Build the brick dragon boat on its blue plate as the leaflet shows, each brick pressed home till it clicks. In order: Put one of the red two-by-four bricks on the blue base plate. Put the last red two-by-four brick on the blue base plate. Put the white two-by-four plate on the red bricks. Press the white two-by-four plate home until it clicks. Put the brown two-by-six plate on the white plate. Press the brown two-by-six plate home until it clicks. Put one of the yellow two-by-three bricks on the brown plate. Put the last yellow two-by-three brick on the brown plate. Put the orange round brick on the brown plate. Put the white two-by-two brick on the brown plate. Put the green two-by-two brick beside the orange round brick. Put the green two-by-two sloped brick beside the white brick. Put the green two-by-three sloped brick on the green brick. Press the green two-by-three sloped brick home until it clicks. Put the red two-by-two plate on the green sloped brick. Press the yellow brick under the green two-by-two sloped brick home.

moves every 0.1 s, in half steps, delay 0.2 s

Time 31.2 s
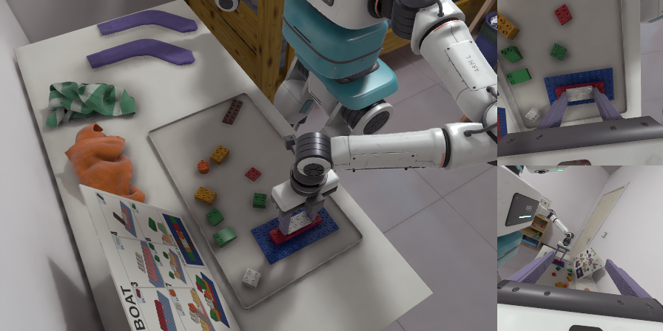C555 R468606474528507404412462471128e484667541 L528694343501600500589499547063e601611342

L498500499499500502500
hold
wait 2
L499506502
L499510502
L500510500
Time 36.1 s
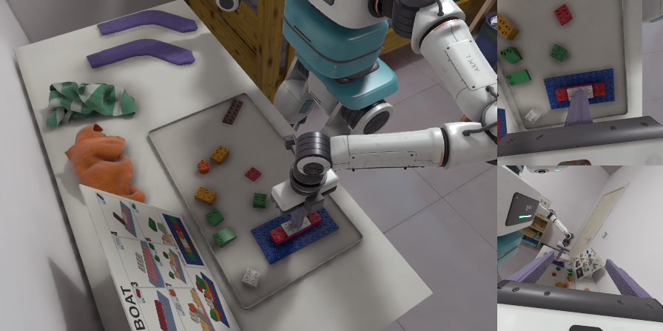C555 R468606475528507404412462472128e484667541 L528694344500600500588500547000e601611341

L495484511500504500500
L489478527500506500500e492492497
L479482549500512500500e477492494
L471488567500518500500
L466492583500520500500
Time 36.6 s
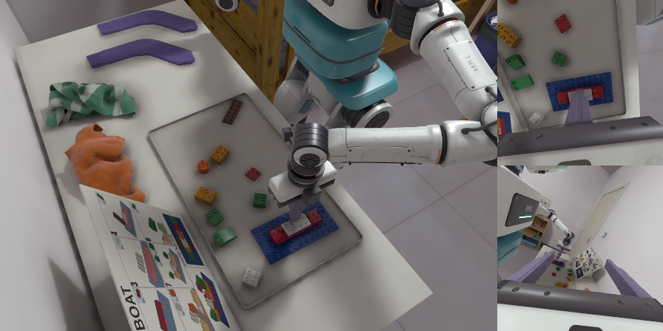C555 R468606474528507404412462471128e484667541 L525691350500600500591500542000e598610341

L462492595500522500540
L460494598500524500540
L460498598502524501540
L460500598502524501540
L460500598500524500538
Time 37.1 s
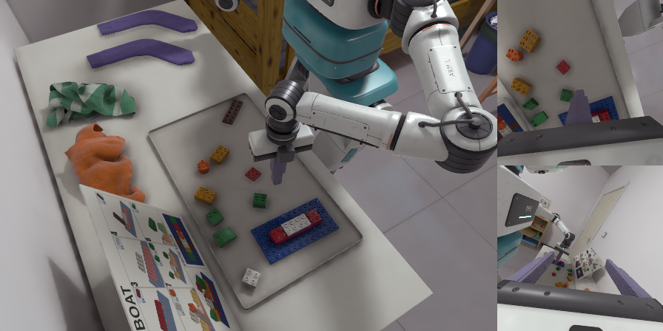C555 R468606474528507404412462471128e484667541 L515689376500600500598500521008e580614340

L460500598500524500500e402508520
L460502598503524499500
L460502598503524499500
L462506600500524500500
L460506598500526500500
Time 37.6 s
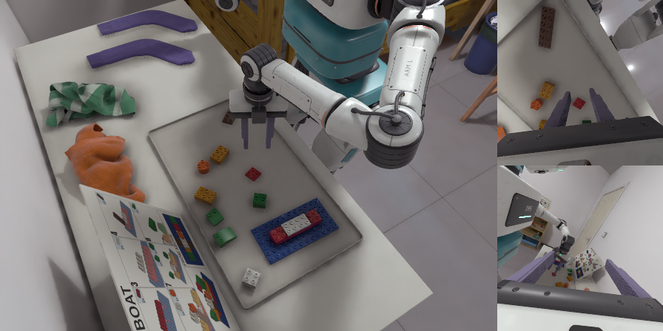C555 R468606474528507404412462471128e484667541 L504689403501600500600499498046e553617347

L460506598502524501500
L461510597502524501500
L462512595502524501500
L466512583502520501500
L472514566501516503500
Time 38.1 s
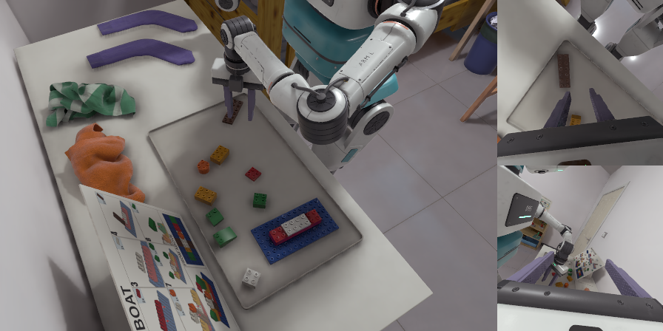C555 R468606474528507404412462471128e484667541 L493692430501600500597499474046e529621365

L482516541501510503500
L490514522502506501500
L496508509
hold
hold
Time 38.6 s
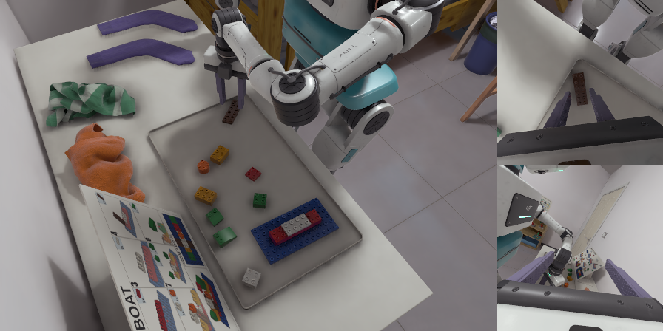C555 R468606474528507404412462471128e484667541 L488695441500600500594500466046e522623374

L501512503
L501526506500502500500
L502532504
L501530503
L500524500
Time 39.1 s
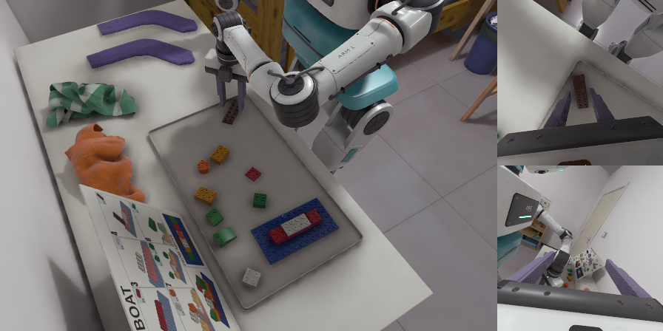C555 R468606474528507404412463471128e484667541 L488700442500600500594500465046e522626375

L500514500
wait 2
L500500500500500500460
L498500499500500500460
L498500499500500500460
L500500500
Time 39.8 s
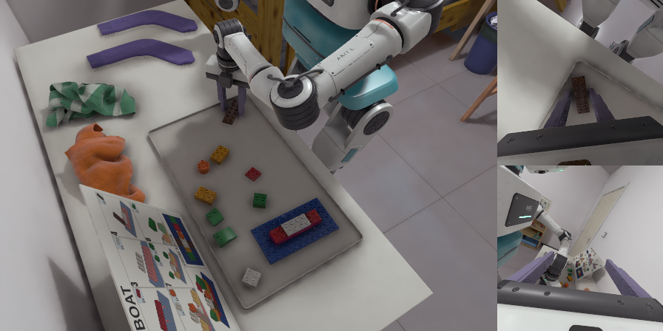C555 R468606474528507404412462471128e484667541 L488703442500600500594500465046e522627375

L500500500500500500462
hold
L500498500
L500490500
L502480497
L506470485500496500500
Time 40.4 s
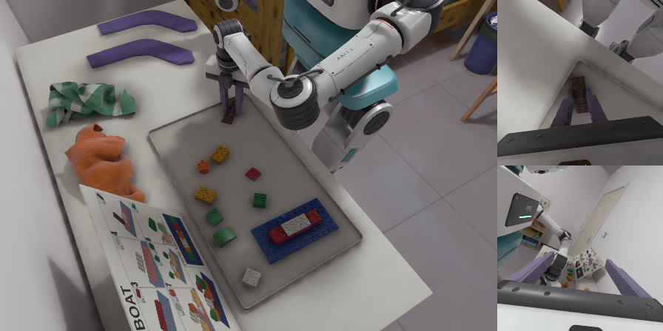C555 R468606474528507404412462471128e484667541 L488703442500600500594500465031e522627375

L512466467500492500500
L520468441500486500500
L528472420500480500500
L533478409499478497500
L536482404499476497500
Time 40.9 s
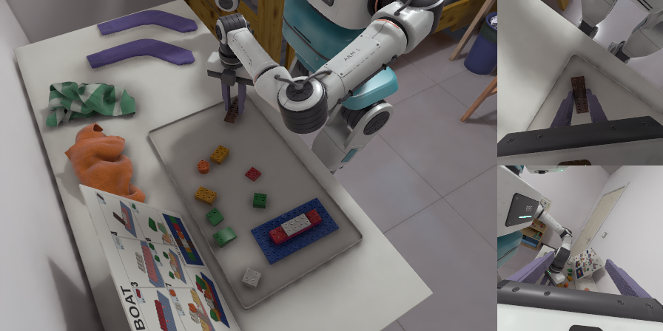C555 R467606474528507404412462471128e484667541 L492694432499600500596501473031e530622364

L536486401498476499500
L536490401498476499500
L535490403500476500500
L535492403500476500500
L535494403498476499500
